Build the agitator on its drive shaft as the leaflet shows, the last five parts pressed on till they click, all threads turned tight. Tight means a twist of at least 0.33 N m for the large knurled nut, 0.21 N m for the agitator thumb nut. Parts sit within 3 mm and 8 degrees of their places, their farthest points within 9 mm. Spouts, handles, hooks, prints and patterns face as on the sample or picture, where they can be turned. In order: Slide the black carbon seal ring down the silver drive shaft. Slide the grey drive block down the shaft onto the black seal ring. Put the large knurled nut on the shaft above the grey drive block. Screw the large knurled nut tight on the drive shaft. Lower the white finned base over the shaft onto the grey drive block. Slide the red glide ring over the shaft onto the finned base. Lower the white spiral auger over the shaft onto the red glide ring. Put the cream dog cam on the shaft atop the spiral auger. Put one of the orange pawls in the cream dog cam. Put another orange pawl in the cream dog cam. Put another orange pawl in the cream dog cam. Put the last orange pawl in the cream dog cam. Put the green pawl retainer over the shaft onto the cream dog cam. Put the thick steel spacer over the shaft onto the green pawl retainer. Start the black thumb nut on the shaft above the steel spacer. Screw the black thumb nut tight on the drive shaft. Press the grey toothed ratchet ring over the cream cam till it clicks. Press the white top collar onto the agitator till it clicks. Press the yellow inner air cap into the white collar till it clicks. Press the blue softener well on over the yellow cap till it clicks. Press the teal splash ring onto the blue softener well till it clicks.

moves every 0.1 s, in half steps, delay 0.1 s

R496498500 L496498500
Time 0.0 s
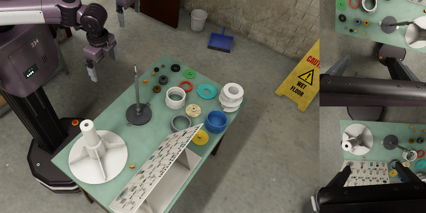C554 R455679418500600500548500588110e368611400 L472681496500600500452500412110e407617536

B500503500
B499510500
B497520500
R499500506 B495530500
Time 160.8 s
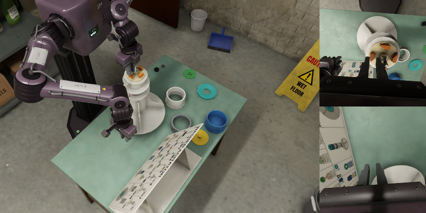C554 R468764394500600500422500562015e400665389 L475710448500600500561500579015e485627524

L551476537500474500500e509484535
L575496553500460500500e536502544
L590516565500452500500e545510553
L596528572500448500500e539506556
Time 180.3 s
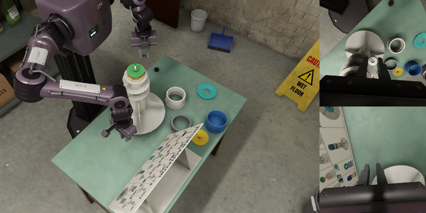C554 R468764394500600500422500562015e400665389 L486715473500600500600500505022e497627544

L471450421498544500500
L474466433498536500500
L480482454500526500500
L489494473500514500500
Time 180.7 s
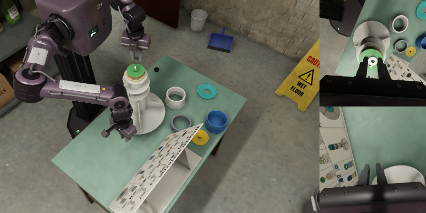C554 R468764394500600500422500562015e400665389 L480705456500600500596500474022e486624532

L495498489498506500500
hold
hold
hold
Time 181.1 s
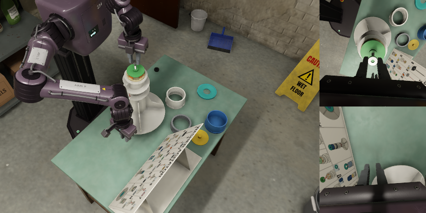C554 R468764394500600500422500562015e400665389 L479704453500600500595500469022e485624530

hold
hold
L500500504
L501500506
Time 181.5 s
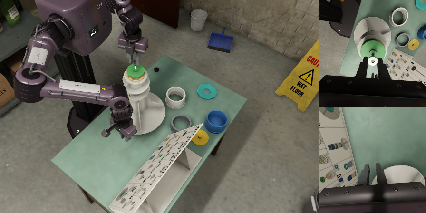C554 R468764394500600500422500562015e400665389 L479704453500600500595500469022e485624530

hold
hold
hold
L498506502
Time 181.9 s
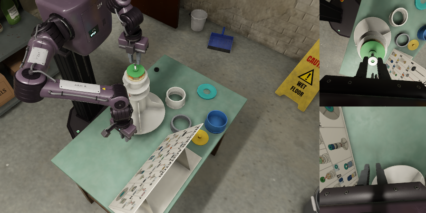C554 R468764394500600500422500562015e400665389 L479705454500600500595500469022e485624531

L498512502
L498516504
L498518504
L500518504
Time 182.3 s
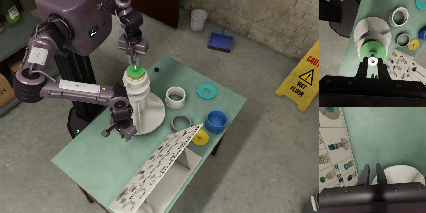C554 R468764394500600500422500562015e400665389 L479708454500600500595500469022e487625530

L500518504
L500518504
L500518504
L498516504
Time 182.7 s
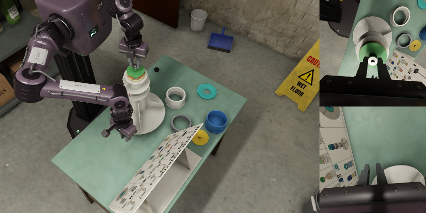C554 R468764394500600500422500562015e400665389 L479712454501600500595500469022e489627529

L498512502
hold
hold
hold
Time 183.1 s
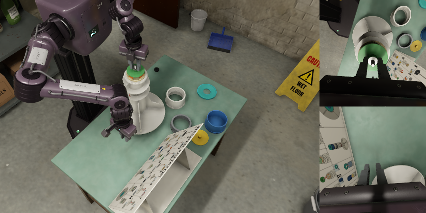C554 R468764394500600500422500562015e400665389 L479714454501600500595499470022e489628528

L500502504500500502513
hold
hold
hold
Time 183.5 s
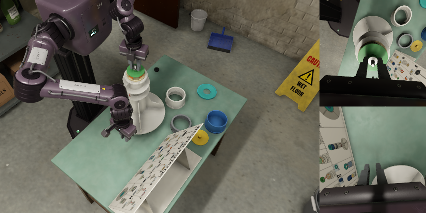C554 R468764394500600500422500562015e400665389 L479714454500600500595500470022e489628529

hold
hold
L498490504
L498478504
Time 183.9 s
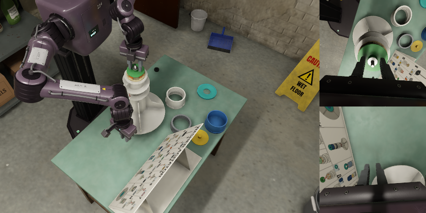C554 R468764394500600500422500562015e400665389 L479714454500600500595500469035e489628529

L501466508500498500510
L502458516500494500500
L507468531500488500500
L510490545500482500500
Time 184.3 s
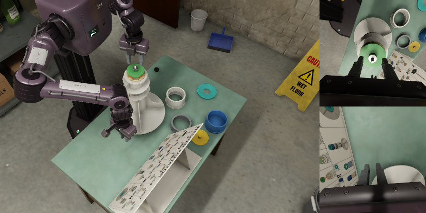C554 R468764394500600500422500562015e400665389 L480706457500600500597500474045e489625533

L515516558500474500500
L519540572500466500500
L520558580500458500500
L520574582500452500500e551536553
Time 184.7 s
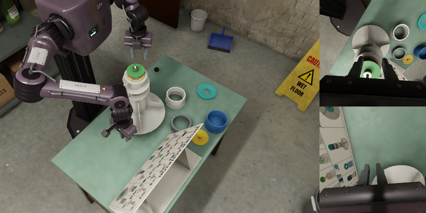C554 R468764394500600500422500562015e400665389 L484714471500600500600500500045e499629545

L520584580500450500500
L519588578500450498500
L519592576500450500500
L519594574500450500500
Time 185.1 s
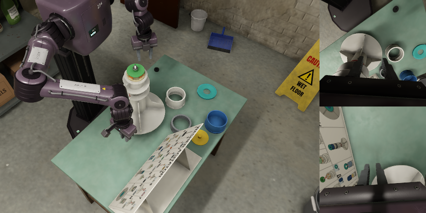C554 R468764394500600500422500562015e400665389 L489734488500600500593500538045e510640556

L517594572500450500500e529552537
L517594570500450500500
L517594570500450500500
L519594572500450500500
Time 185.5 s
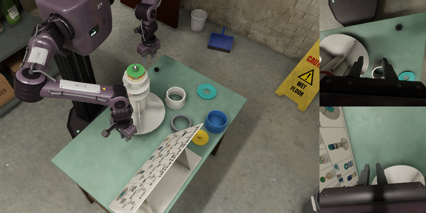C554 R468764394500600500422500562015e400665389 L493756504500600500571500570045e516653566

L519594572500450500500e517576554
L519592572500450498500e512592565
L519592574500450498500e501594576
L519588576500450500500e486588583
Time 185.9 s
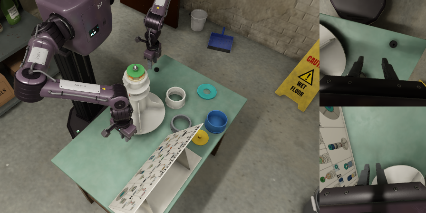C554 R468764394500600500422500562015e400665389 L498777519500600500539500592045e518671580

L519578574500454500500e476566578
L518566568500460498500e473550570
L513548552500470498500e475538554
L509528535500482500500
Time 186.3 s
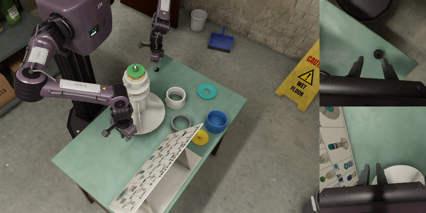C554 R468764394500600500422500562015e400665389 L502792534500600500509500600045e512684596

L504512518500490500500
L501504506
hold
hold
hold
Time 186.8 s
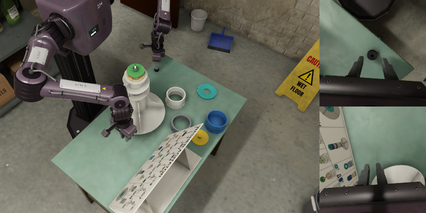C554 R468764394500600500422500562015e400665389 L502794536500600500505500600045e511685599

hold
L498498500
L498498498
hold
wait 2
